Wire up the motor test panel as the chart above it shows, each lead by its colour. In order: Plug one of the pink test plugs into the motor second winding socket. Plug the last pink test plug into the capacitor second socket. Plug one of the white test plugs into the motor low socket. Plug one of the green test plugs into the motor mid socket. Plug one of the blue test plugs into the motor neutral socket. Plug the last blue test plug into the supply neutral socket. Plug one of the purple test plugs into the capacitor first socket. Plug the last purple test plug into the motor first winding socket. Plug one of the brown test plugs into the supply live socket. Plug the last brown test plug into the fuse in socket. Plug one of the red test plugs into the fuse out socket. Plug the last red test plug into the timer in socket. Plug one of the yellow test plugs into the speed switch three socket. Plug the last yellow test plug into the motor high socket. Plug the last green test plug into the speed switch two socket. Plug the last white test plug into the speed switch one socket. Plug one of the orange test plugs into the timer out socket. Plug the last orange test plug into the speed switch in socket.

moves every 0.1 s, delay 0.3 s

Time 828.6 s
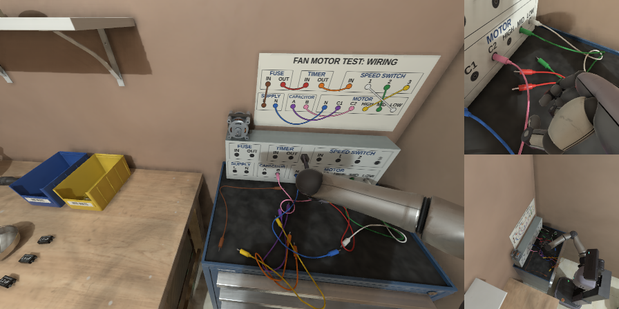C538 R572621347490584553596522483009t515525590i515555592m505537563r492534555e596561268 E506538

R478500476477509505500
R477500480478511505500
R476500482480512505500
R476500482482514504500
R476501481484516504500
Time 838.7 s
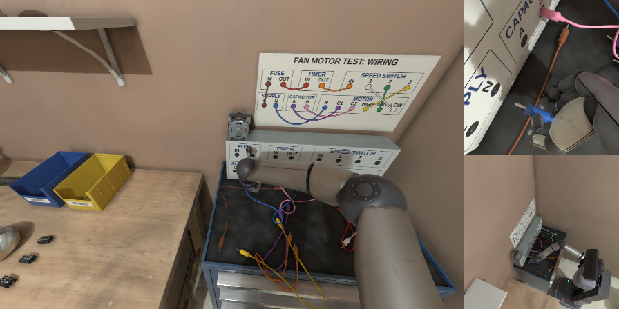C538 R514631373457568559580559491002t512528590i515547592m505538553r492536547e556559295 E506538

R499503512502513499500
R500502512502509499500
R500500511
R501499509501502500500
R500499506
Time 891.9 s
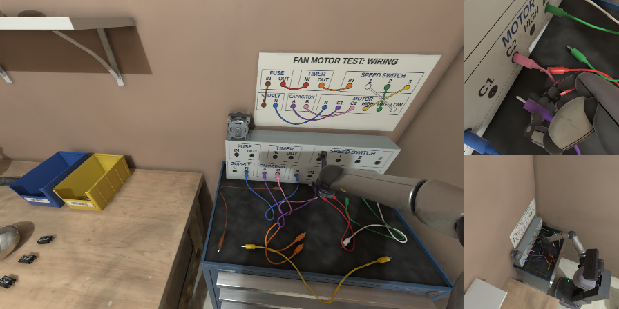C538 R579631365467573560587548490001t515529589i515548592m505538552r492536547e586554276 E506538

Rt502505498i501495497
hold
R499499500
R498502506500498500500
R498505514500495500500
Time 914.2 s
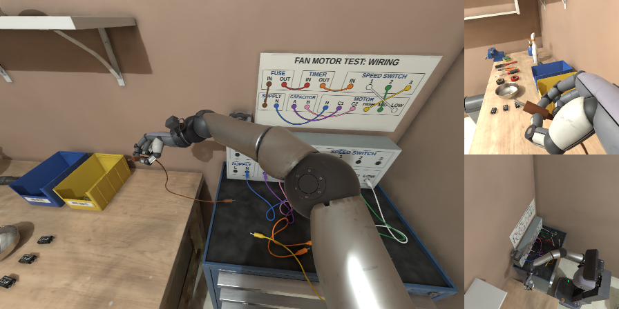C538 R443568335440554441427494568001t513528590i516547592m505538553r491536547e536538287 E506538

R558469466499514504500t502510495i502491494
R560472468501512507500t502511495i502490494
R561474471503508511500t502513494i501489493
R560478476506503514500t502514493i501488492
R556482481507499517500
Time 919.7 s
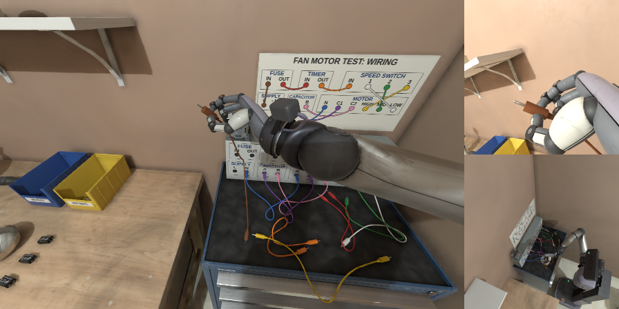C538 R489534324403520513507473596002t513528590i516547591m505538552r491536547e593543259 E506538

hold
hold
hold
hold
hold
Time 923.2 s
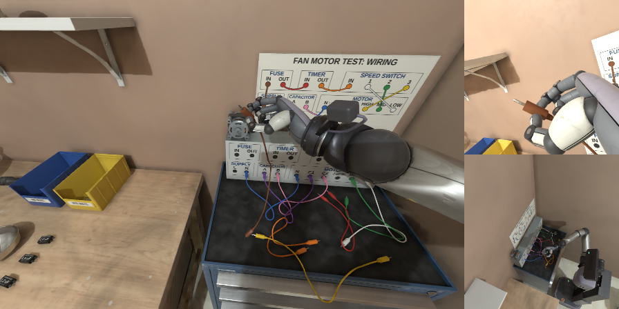C538 R506536325403520516510474596003t514528590i516547592m505538552r491536547e600547247 E506538

R488475498t501508496e492489505
R488484500
R488492500t501507497
R487497501
R487499501
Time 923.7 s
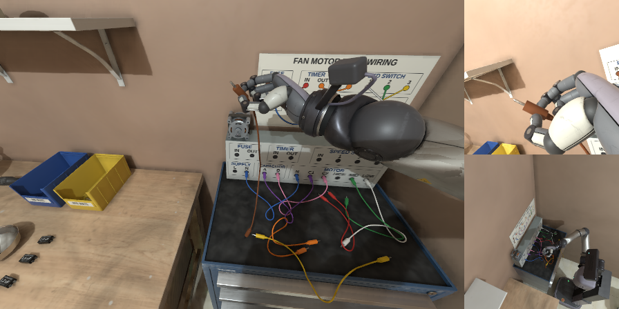C538 R503525324403521515510474596002t514528590i516547592m505538552r491536547e597543249 E506538

R487499501
R487499501
R486499501
R486500501
R486500501
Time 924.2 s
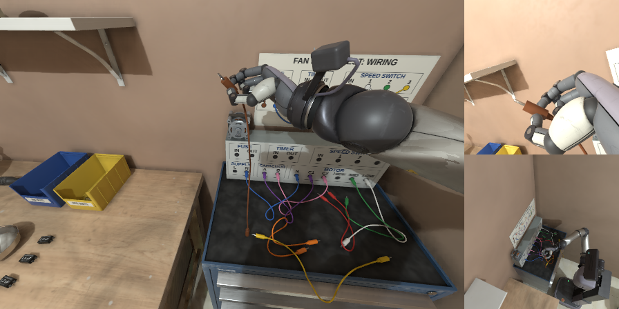C538 R498523325403521516510474596002t513528590i516547592m505538552r491536547e594539251 E506538

R487500501
R487500501
R487500500
R487502501
R491510501
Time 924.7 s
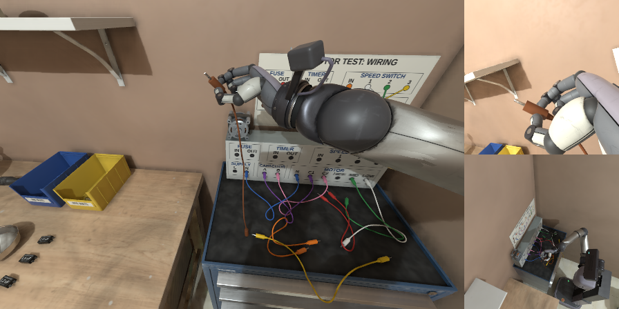C538 R492523325403521516510474596002t513528590i516547592m505538552r491536547e591537254 E506538

R497520502
R507529504
R516534507
R523536511
R525535512
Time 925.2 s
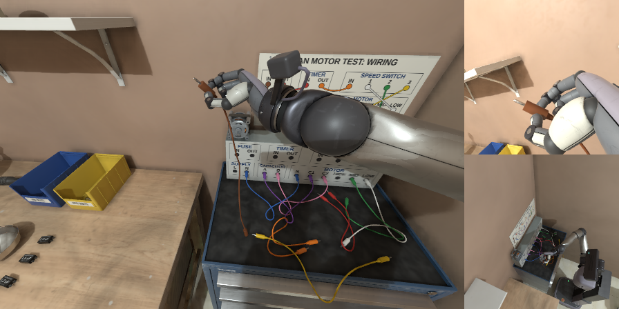C538 R489526326403521516510474596002t513528590i516547592m505538552r491536547e591539258 E506538

R518525509
R509514504
hold
hold
hold
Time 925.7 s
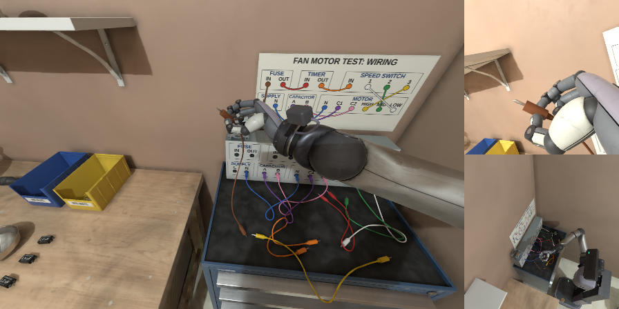C538 R498539330403520516510474596002t513528590i516547592m505538552r491536547e597549258 E506538

hold
hold
hold
hold
hold
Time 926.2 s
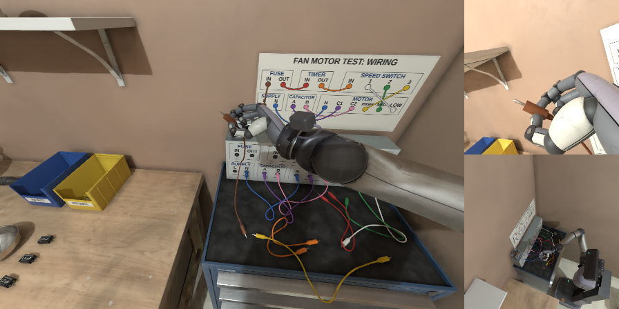C538 R499541330403520516510474596002t513528590i516547592m505538552r491536547e598550258 E506538

hold
hold
hold
R501483495
R504467490
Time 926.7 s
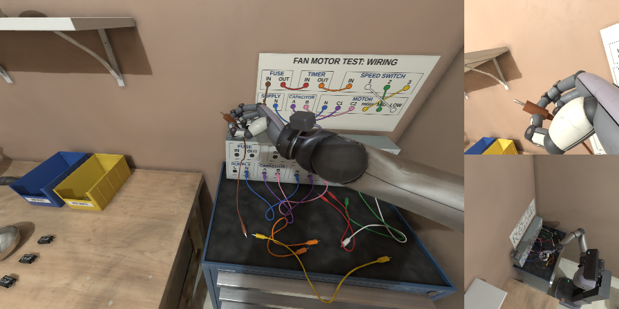C538 R499541330403520516510474596002t513528590i516547592m505538552r491536547e598550257 E506538

R506457487e489457465
R506458487e488462465
R506461489e493479477
R505463492
R503464494
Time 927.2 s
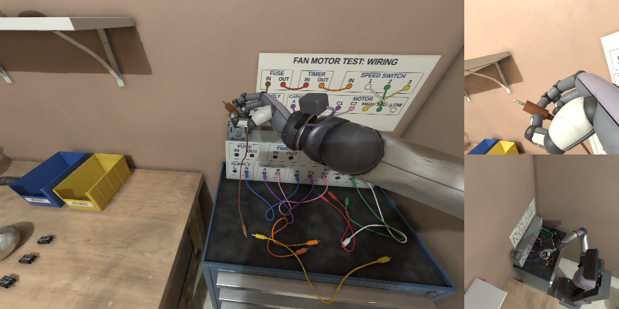C538 R500531327403521515510474596002t513528590i516547592m505538552r491536547e595539249 E506538

R499470497i501493496
R493479498t501508497i501492495
R489489499t501506497i501494496
R487495500t501506498
R488498501
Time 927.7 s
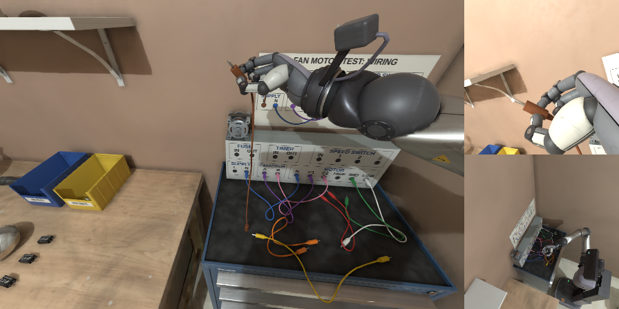C538 R502517324403521516510474596002t513528590i515547592m505538552r491536547e594537248 E506538

R488499501
R488499501e493493503
R487500501e494494504
R487500501e494495505
R488500501e494495505
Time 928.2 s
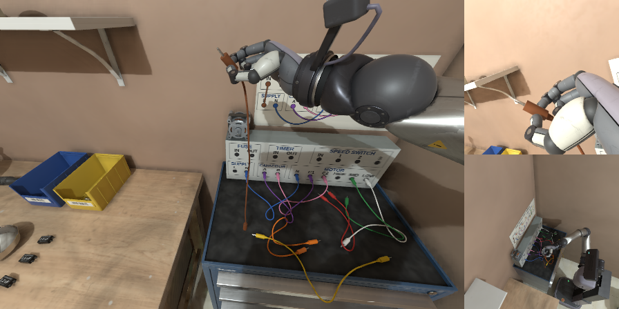C538 R498515325403521515510474596003t513528590i515547591m505538552r491536547e591534248 E506538

R488500501
R487499501
R487499501
R487500501
R491508501
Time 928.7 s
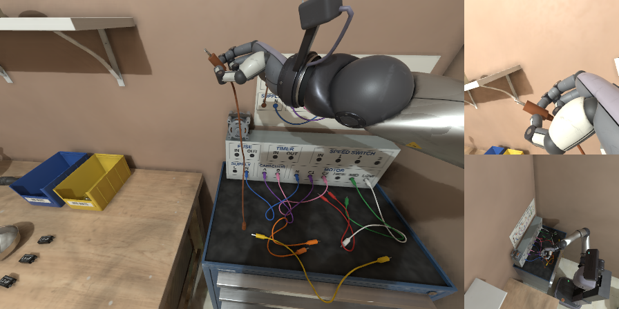C538 R493515325403521515510474596003t513528590i515547591m505538552r491536547e589532250 E506538

R495519502
R505528505
R516532510
R527533516
R535534521
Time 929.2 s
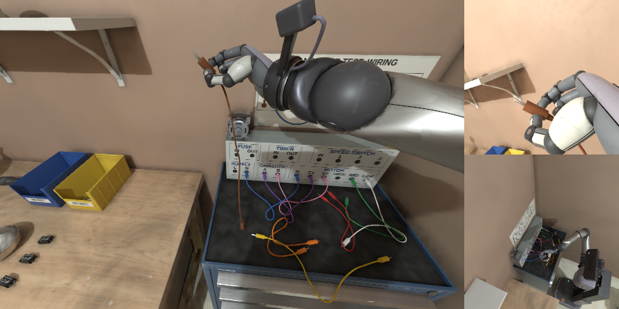C538 R490518326403521516510474596003t513528590i515547591m505538552r491536547e588531252 E506538

R540536525
R541539528
R532532522t502508496
R518520514t502510495i502492496
R506508505t502511494i502491495
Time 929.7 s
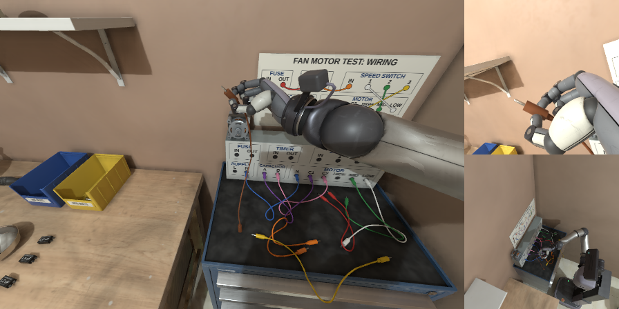C538 R501531332403520515510474596003t513528590i515547591m505538552r491536547e593538252 E506538

Rt501508497i501493497
Rt502506498i500494498
Rt502506498i500494497
hold
hold
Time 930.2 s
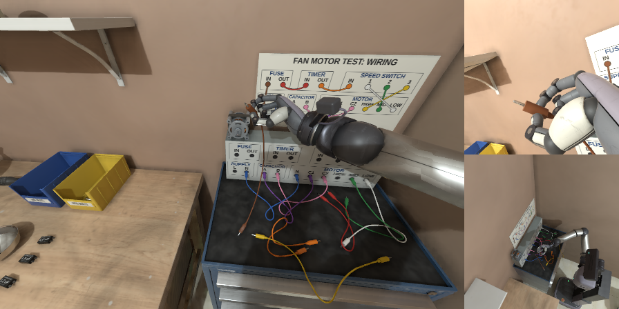C538 R510539338403520515510474596002t513528590i517547591m505538552r491536547e595541251 E506538

hold
hold
hold
R501511503494504497500
R504523507489508494500
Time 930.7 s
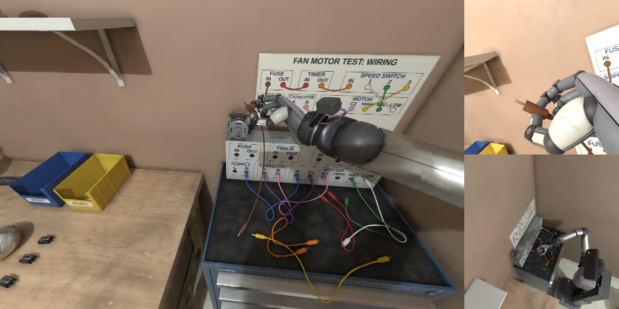C538 R510539338403520516510474596002t514528590i516548592m505538552r491536547e595541251 E506538

R507533510485512491500
R508538511483514491500
R508541511482515491500t502508497i501492496
R506543512482516492500t501509496i501491495
R505545512482517493500t502510495i502490494
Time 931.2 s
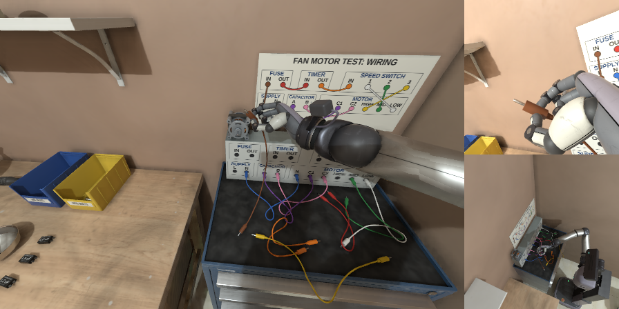C538 R511547341407529521517485597002t514528590i516548592m505538552r491536547e591534249 E506538

R503547512483517494500t502512494i502489493
R501548511484518495500t502507497i500492496
R499548511486520496500t502506498i497495497
R497547510487521496500i499494497
R496545510488521497500
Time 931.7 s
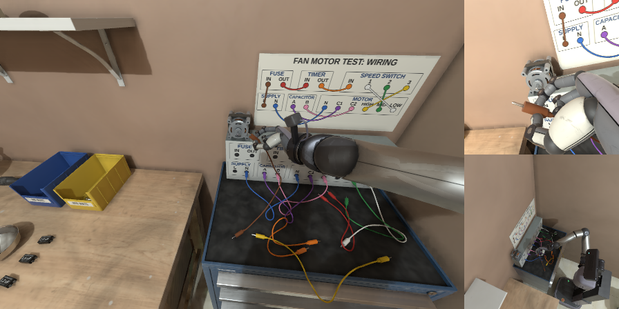C538 R515566346416544532539507592001t513529590i519547592m505538552r491536547e587532254 E506538

R494543509488521499500
R493540509487521500500
R492538509487521501500e472503530
R491536508487521502500
R490534508487521504500
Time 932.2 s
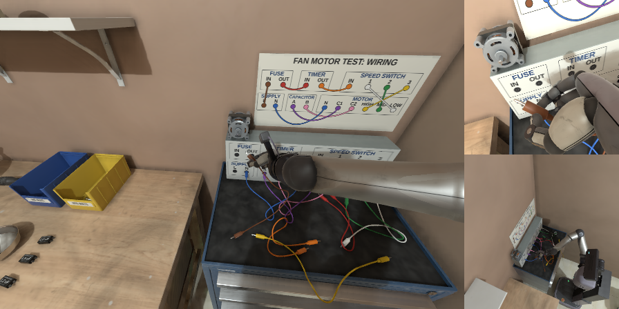C538 R514585350428554544562520576002t514528590i515548592m505538552r491536547e581533263 E506538

R490532508487521505500
R489530508487520506500
R488530508488520507500
R488530510488519508500
R487531512488519509500
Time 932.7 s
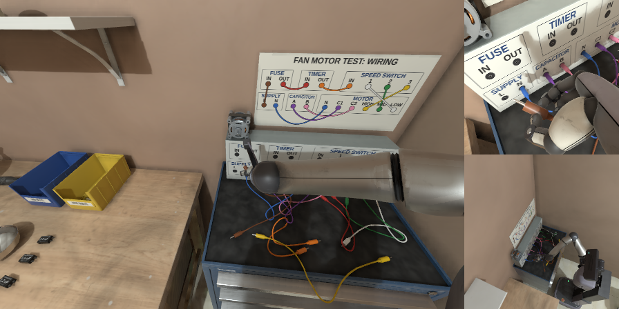C538 R512600355441560553580535549002t514528590i515548592m505538552r491536547e569534276 E506538

R487534516488519510500
R486537520489518512500t502508496i502492495
R485539526489516513500t501507497i501493496
R485540531490514514500t502508496i502492495
R487536531492510512500t502510496i502490495
